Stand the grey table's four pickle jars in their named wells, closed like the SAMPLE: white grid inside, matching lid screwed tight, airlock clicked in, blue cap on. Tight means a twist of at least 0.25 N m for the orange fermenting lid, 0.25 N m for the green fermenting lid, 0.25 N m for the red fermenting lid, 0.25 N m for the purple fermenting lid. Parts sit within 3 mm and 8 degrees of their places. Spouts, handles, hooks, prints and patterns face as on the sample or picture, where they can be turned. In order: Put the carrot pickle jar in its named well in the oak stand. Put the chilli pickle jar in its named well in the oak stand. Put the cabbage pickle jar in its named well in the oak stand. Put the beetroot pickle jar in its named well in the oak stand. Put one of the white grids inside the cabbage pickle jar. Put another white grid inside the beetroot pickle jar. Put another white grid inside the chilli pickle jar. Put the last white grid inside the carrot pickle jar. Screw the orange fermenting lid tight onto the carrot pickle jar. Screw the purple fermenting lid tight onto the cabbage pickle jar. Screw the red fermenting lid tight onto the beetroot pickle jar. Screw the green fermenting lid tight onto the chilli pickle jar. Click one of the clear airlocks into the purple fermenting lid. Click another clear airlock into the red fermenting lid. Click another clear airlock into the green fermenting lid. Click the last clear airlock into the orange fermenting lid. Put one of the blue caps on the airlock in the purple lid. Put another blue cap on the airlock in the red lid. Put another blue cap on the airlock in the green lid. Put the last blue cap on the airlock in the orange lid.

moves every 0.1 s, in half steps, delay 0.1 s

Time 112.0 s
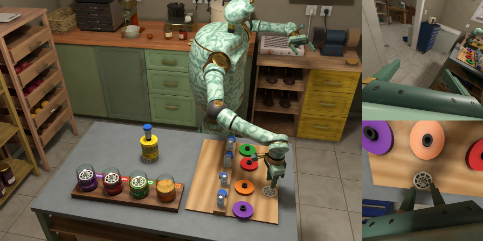C535 R588765503500600501486499599036e531700547 L681716727528534410404500470110e601701810

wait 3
R500510500
R500524500
R500536500e508506501
R500540500499500498500
R500532500
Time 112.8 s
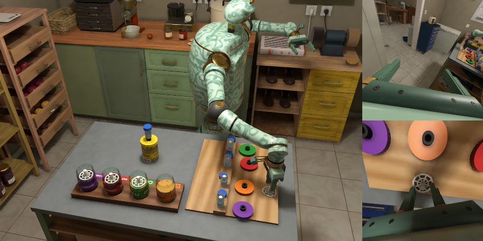C535 R588773503501600500486500599036e532701547 L681716727528534410404500470110e601701810

R498520501
R500508500
hold
hold
R500498500500500500464
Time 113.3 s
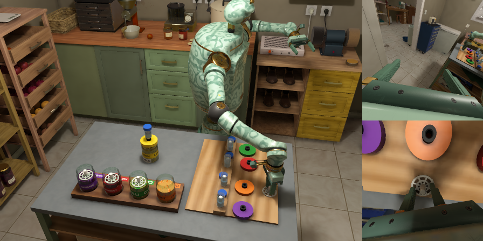C535 R588775503501600500486500599033e533702547 L681716727528534410404500470110e601701810

hold
hold
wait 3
R498488501
R494476499
R477462498
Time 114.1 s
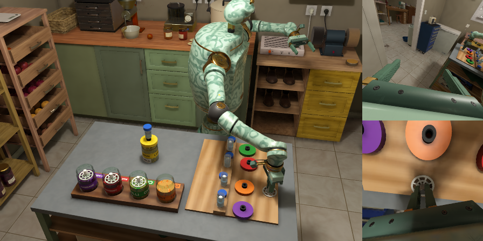C535 R588773503501600500486500599012e532701547 L681716727528534410404500470110e601701810

R456456497500504500500
R431452495500506500500
R415452494501506502500
R408452495503506500500
R405452495501506502500
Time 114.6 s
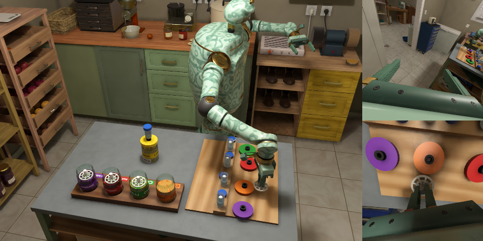C535 R572762502500600500490500599012e515692548 L681716727528534410404500470110e601701810

R404454493500506500500
R404458493500506500500
R402464495501508502500
R401466493501508502500
R401470493501506502500e450472528
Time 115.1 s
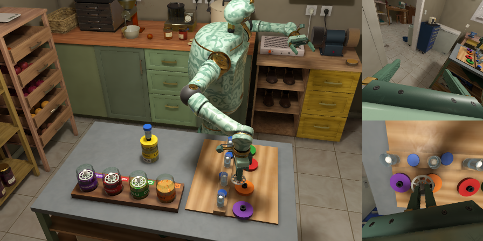C535 R547751500500600500496500600012e499680554 L681716727528534410404500470110e601701810

R398474493501506502500e453474531
R398478493500506500500e457474530
R400480494500506500500e462478529
R397480494500508500500
R396482492500508503500
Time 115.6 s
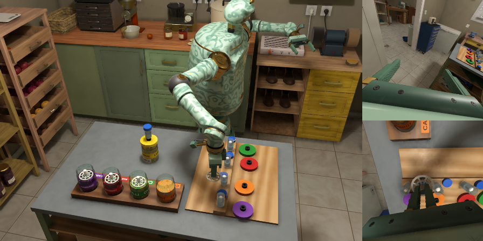C535 R517745498500600500502500600012e488673562 L681716727528534410404500470110e601701810

R396484492500508503500
R398484493501506502500
R397486494500506500500
R397490494498508501500
R402494495500508503500
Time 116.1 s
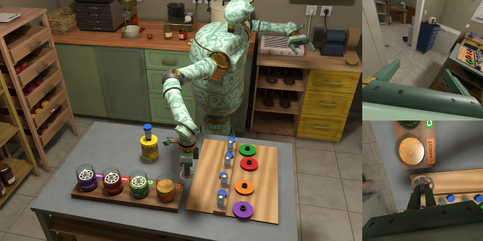C535 R493741497500600500508500600012e482672567 L681716727528534410404500470110e601701810

R415498494
R437502495
R461504496498502501500
R483502498
hold
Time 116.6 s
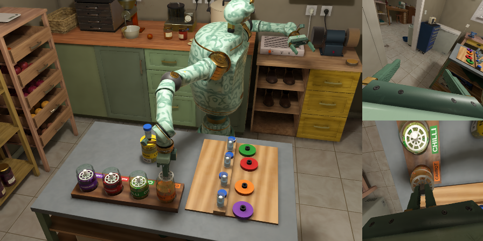C535 R476742495499600500512500599012e482675567 L681716727528534410404500470110e601701810

hold
hold
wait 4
R499508498500500497500
R499516498502500496500
R499518498
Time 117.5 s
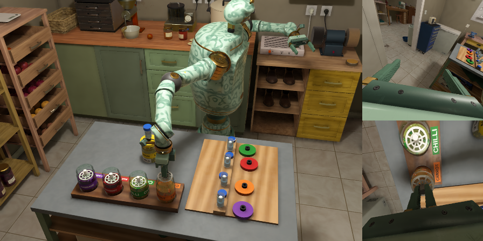C535 R476744495501600500512500599012e482676566 L681716727528534410404500470110e601701810

R499518498
R498518501
R498518501
R500520500
R500524500
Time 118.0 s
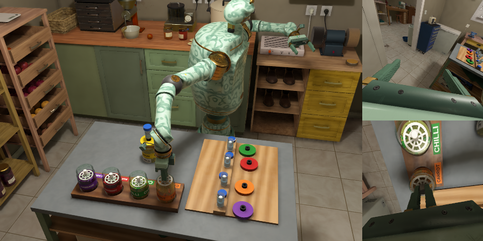C535 R475749495501600500512500599012e483678565 L681716727528534410404500470110e601701810

R498528501
R498528501
R500524500
R500520500
R500512500
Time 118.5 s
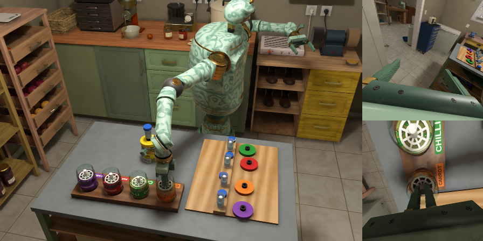C535 R475756495501600500512500599012e484681564 L681716727528534410404500470110e601701810

hold
hold
hold
R500502500502500499512
hold
hold
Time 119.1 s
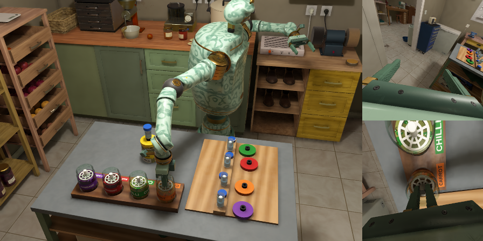C535 R475756495501600500512500599024e484682564 L681716727528534410404500470110e601701810

hold
R498494501
R500484500
R500476500
R500468500
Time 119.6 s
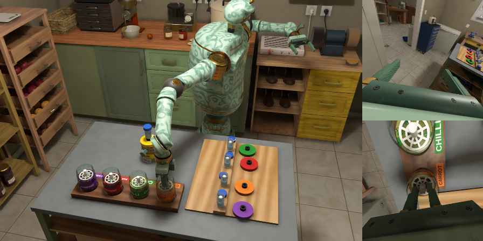C535 R475753495501600500512499599024e483681564 L681716727528534410404500470110e601701810

R515464503500498500500
R545462507500496500500
R574472512500494500518
R597488514500494500500
R606502516500494500516
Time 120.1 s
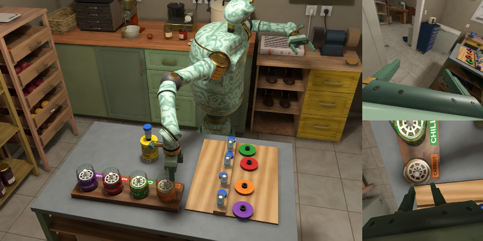C535 R489746497501600500508500600042e482674567 L681716727528534410404500470110e601701810

R608510515500490500500
R611514515500490500511e515504487
R609516517502490499500
R609516517500490497511
R609516517500492497500
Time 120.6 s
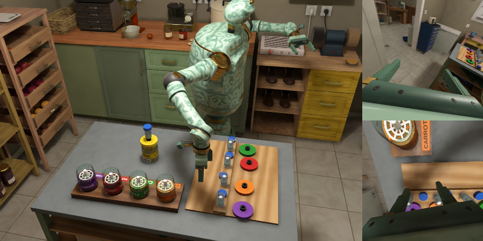C535 R521749502500600500499500600077e487674563 L681716727528534410404500470110e601702810

R606518516500492500511
R609522517500490500500
R606528516500490500510
R601536516500490500500
R592548515500490500500
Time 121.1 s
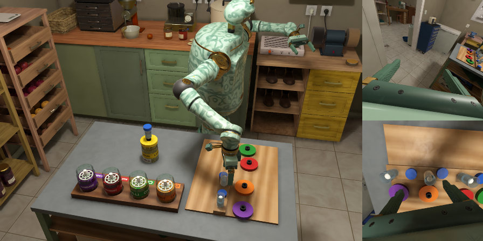C535 R549757506500600500490500600098e498680555 L681716727528534410404500470110e601702810

R583556513499492498500
R562554509499494498500
R538540505500496500500
R518522503
R507508502
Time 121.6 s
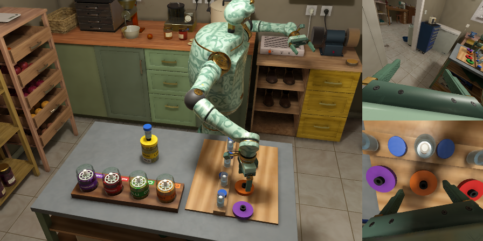C535 R561767507499600501487499599098e508688550 L681716727528534410404500470110e601702810

hold
hold
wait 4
R498512501500498497500
R498524501
R498538501500500497500
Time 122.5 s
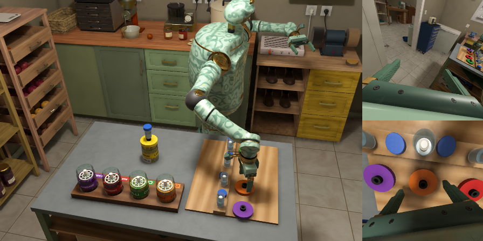C535 R561770508501600500486500599098e508688550 L681716727528534410404500470110e601702810

R500544500
R500536500
R500520500
R500508500
hold
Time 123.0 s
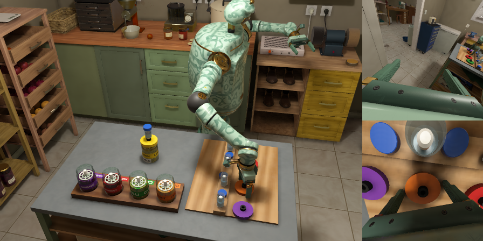C535 R561777508502600501486500599098e510691549 L681716727528534410404500470110e601702810

hold
R498498501500500500460
R498498501500500500460
R500500500500500500460
R500500500500500500490
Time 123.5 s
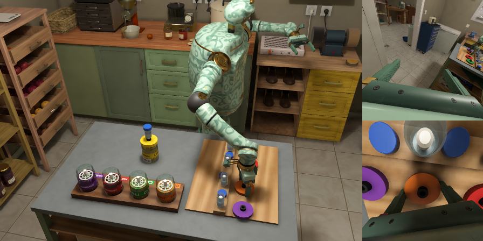C535 R561778508502600500486500599082e510691549 L681716727528534410404500470110e601702810

R500500500500500500490
R500500500500500500490
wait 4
R498492501
R500484500
R500476500
R497470500
R490450498500494500500
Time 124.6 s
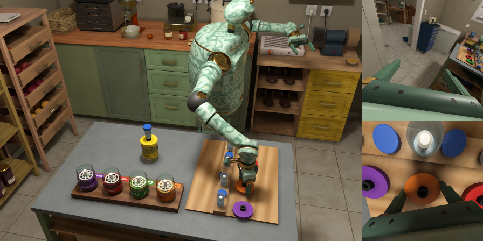C535 R561774508502600500486500599082e509689550 L681716727528534410404500470110e601702810

R479432496500486500500
R468414495500476500500
R457402494500470500500
R444406492501468502500e454474522
R429416489501468502500e452478526
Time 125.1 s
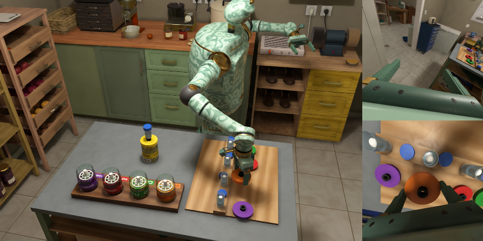C535 R553754507502600500468501595082e499681554 L681716727528534410404500470110e601701810

R416436486501466502500
R405458485501464502500
R398474483500464500500
R391486483500466500500
R389494485501468502500
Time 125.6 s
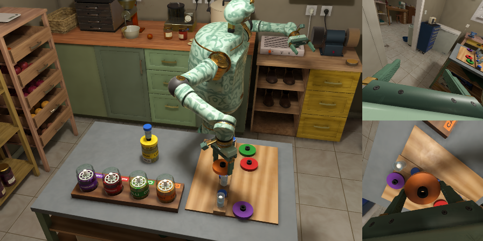C535 R526741502501600500437501578082e487676562 L681716727528534410404500470110e601701810

R389498485501468502500
R388500483500468500500
R390502482500468500500e477518519
R388502483498468501500
R391504483500468503500
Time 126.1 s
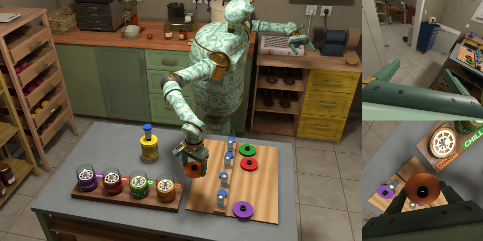C535 R500741498502600501419501559082e480678568 L681716727528534410404500470110e601701810

R396504484500470503500
R406504486498472501500
R429504489498478501500
R455502493501486502500
R481500495
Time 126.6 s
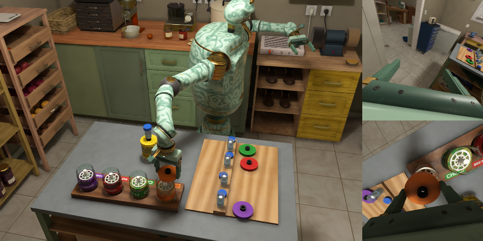C535 R476743495501600500408501538082e481682567 L681716727528534410404500470110e601701810

R496500498
hold
hold
hold
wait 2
R502498499
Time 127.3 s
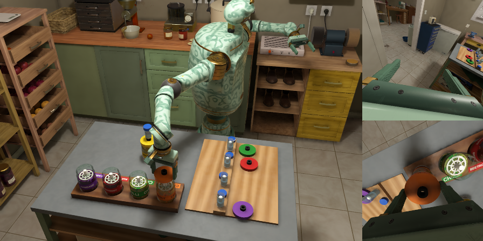C535 R475743495501600501407500537082e481683566 L681716727528534410404500470110e601701810

hold
hold
hold
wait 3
R501510502499500498500
R501520504497500497500
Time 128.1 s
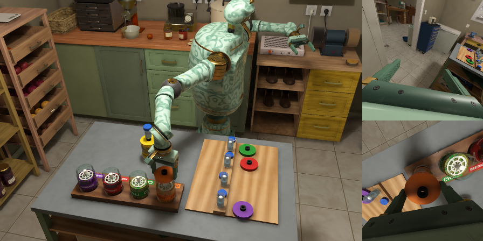C535 R475744495501600501407501537082e481683566 L681716727528534410404500470110e601701810

R501524504
R500520503
R500518500
R500518500
R498518501
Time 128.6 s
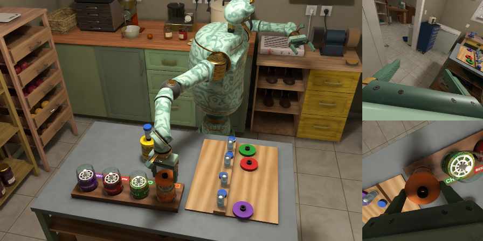C535 R476750495502600500407502537082e481685567 L681716727528534410404500470110e601701810

R500516500
R500508500
R499504498
hold
hold
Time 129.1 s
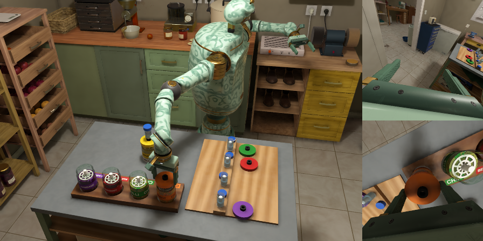C535 R476751495502600500407502537082e481686566 L681716727528534410404500470110e601701810

R499504498499524498500
R499504498499552498500
R499504498500578500500
R499504498500596500500
R499504498500604500500
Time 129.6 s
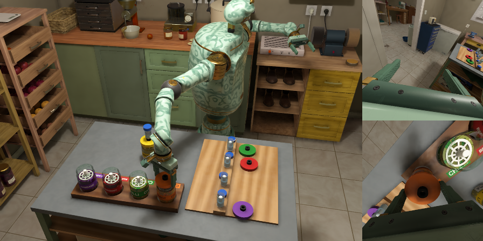C535 R476751495502600500445501583082e482684566 L681716727528534410404500470110e601701810

R499504498500604500500
R499504498498606501500
R499504498500608500500
R499504498500606500500
R499504498500606500500
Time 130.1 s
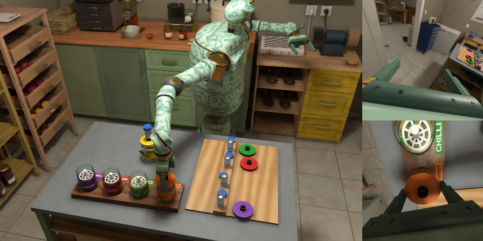C535 R476751495502600500527500596082e483679565 L681716727528534410404500470110e601701810

R499504498500606500500
R499504498500606500500e503496497
R499504498500606500500
R499504498500606500500e498502501
R499504498500606500500
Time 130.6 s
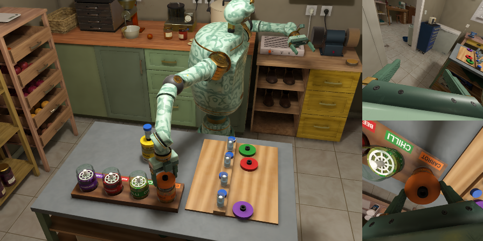C535 R476752495502600499597498524082e484678565 L681716727528534410404500470110e601701810

R499504498500606500500e500502500
R499504498500606500500e498504501
R499504498500606500500
R497504500500606500500e500500497
R497504500500608500500
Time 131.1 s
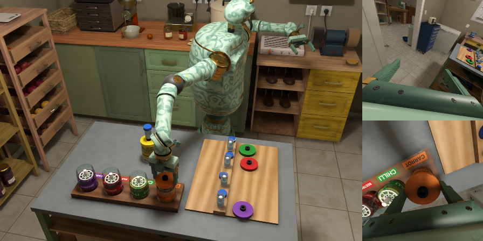C535 R476752495502600499582498443082e484677564 L681716727528534410404500470110e601701810

R497504500500606500500e497506500
R497504500500606500500
R497504500500606500500e498506501
R498504501500604500500
R498504501500606500500e499502498
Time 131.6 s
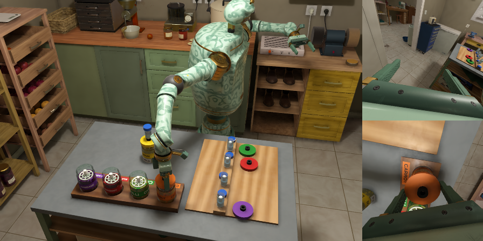C535 R476752495502600499501499400082e484677564 L681716727528534410404500470110e601702810

R498504501500604500500
R498504501500588500500
R498504501500568500514
R498504501500540500500
hold
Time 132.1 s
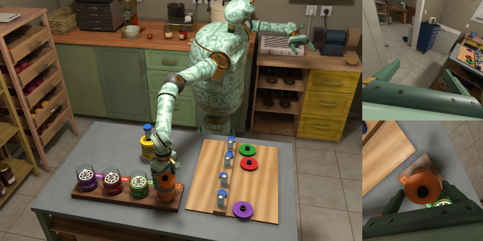C535 R475753495502600499437501423096e485676564 L681716727528534410404500470110e601702810

hold
R500498500500496500500
R500500500500474500500
R502500499500448500500
R500500500500422500500
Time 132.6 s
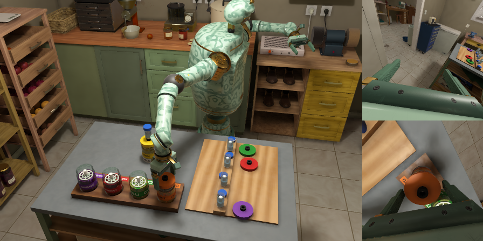C535 R476753495502600499451500413096e485676564 L681716727528534410404500470110e601702810

R500498500500404500500
R500498500500396500500
R500498500500396500500
R498498501500394500500
R498500501500394500500
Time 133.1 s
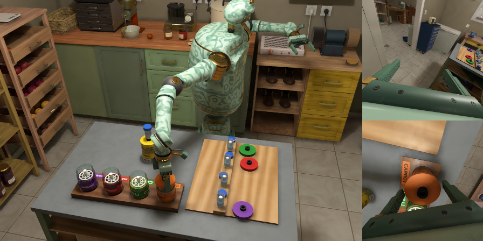C535 R476752495502600499540498409096e482680566 L681716727528534410404500470110e601702810

R500500500500394500500e493524504
R500500500500394500500
R500498500500394500500
R500498500500394500500
R500498500500394500500
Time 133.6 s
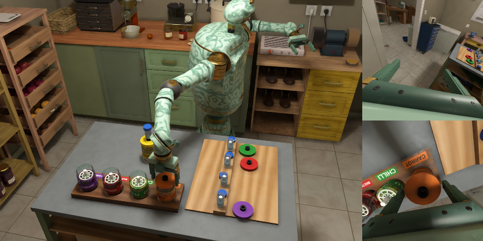C535 R476752495503600499598497481096e481685567 L681716727528534410404500470110e601702810

R500500500498398501500
R500500500498412501500
R500498500500430500500
R500498500501460502500
hold
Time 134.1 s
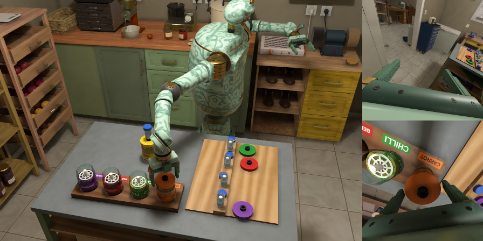C535 R476752495502600500587499550096e480688567 L681716727528534410404500470110e601702810

hold
R498500501500502500460
R498500501500500500460
R500500500500500500460
R500500500500500500490
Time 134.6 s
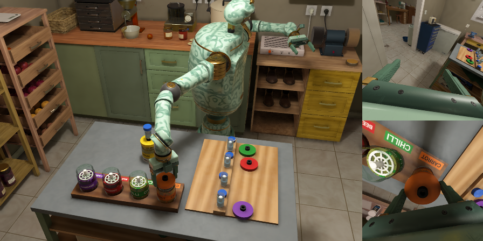C535 R476752495502600500587499550083e480688567 L681716727528534410404500470110e601702810

R500500500500504500490
R500508500500516500490
R500514500500530500500
R500522500500536500500
R499528498500540500500
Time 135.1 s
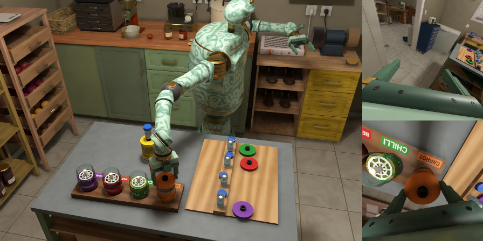C535 R476752495502600499594499533083e481687566 L681717728528534410404500470110e601702810

R499530498500548500500e500510500
R499530498502558499500
R499530498502574499500
R499530498502592499500
R500530500502600499500
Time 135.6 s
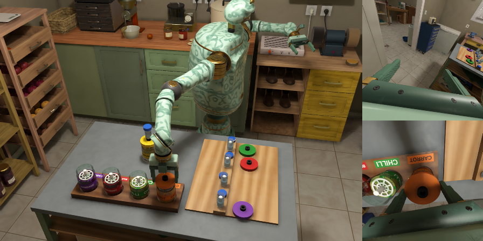C535 R476752495502600499594498465083e482686566 L681717728528534410404499470110e601702810

R500530500502600499500
R500530500502604499500
R499530498502604499500
R500530497500604497500
R502530499500602497500
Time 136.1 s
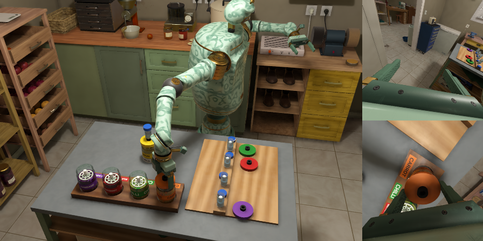C535 R475752495502600499539499408083e483681565 L681717728528534410404499470110e601702810

R500530497499604498500
R502532499500602497500
R500532497500588500500
R502532499500570500500
R500532497500542500500
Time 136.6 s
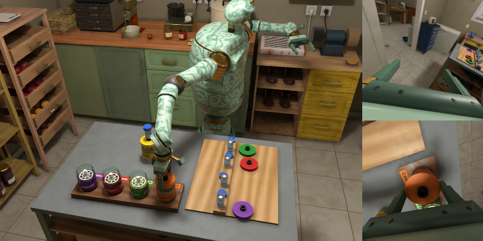C535 R475752495502600499458500409083e485678564 L681717728528534410404499470110e601702810

hold
hold
hold
R502520499500518500500e495502504
R502508499500532500500e494498505
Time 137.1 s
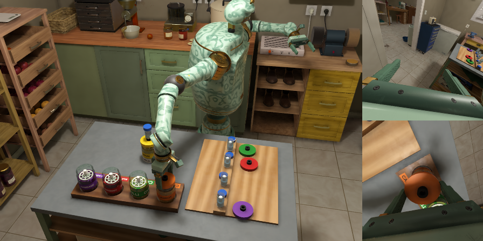C535 R475752495502600500450501414083e485678564 L681717727528534410404500470110e601702810

R502506499500538500500
R502506499498536501515
R502506499498522501500
R500506497500510500500
hold
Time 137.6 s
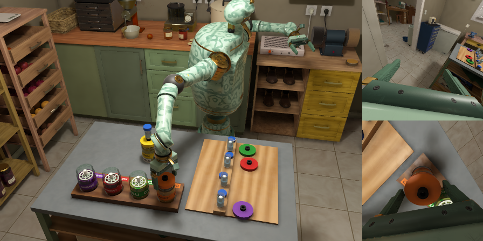C535 R476753495502600499433501426098e485677564 L681716727528534410404500470110e601702810

hold
R500494500
R500488500
R498484501
R503480500
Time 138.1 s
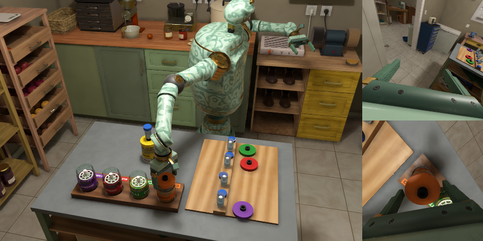C535 R476751495502600499433501426098e485676564 L681716727528534410404500470110e601702810

R517474496497498500500
R535470492497496500500
R565480485496492495500
R593492478495488494500
R608500474494486492500
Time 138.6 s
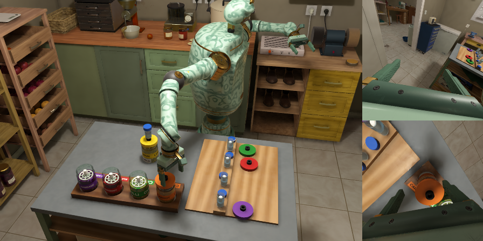C535 R492745491505600496438500421098e486672564 L681716727528534410404500470110e601701810

R609500475495486491500
R609500475495488491500
R608502477494488492500
R606506475494488492500
R605514476496488493500
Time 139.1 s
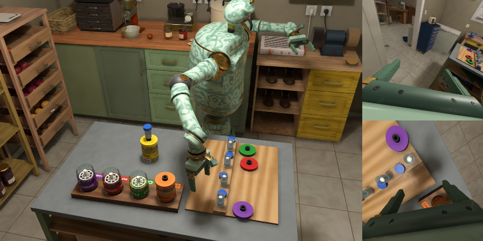C535 R520746485512599492448500415098e494675558 L681716727528534410404500470110e601701810

R605526476495488491500
R600536477495486491500
R594548480495486491500
R589558479495488491500
R577562481494488492500
